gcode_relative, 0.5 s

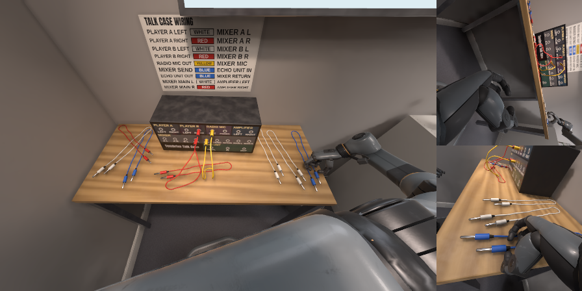R 315 -564 801, -31 21 -93, 71 70 -7, 12, tips 18 26 108, 26 66 109, 6 44 75, -13 40 67. L 85 146 736, 21 -96 19, -87 -9 49, 12, tips 17 -26 108, 26 -66 109, 6 -44 75, -13 -40 66. Base. Head -16 52. Camera 122 -21 1440, 59 -17 -79, -28 -96 0

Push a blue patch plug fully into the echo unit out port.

T1 G91 G1 X0.0 Y-0.1 Z-2.1 A0.0 B0.0 C0.0 S12.9
T2 G91 G1 X0.0 Y0.0 Z0.0 A0.0 B0.0 C0.0 S12.4
